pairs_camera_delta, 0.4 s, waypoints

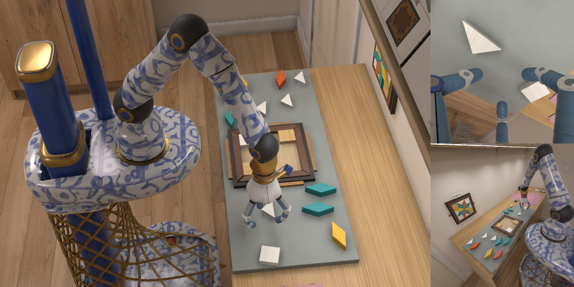R 131 197 1702, 5 75 66, 19 64 -74, 63, tips 0 -39 142, 34 20 141, -34 19 141. Base. Camera 2230, -7 -70 -71

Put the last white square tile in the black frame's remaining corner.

position x=+8 y=+70 z=-43 rotation rx=-0.6 ry=-13.3 rz=-15.7 grip=-1 thumb thumb_x=+0 thumb_y=+0 thumb_z=+1 index index_x=+0 index_y=+0 index_z=+1 middle middle_x=+1 middle_y=+0 middle_z=+0 | base forward=+0 left=+0 turn_left=+0.0
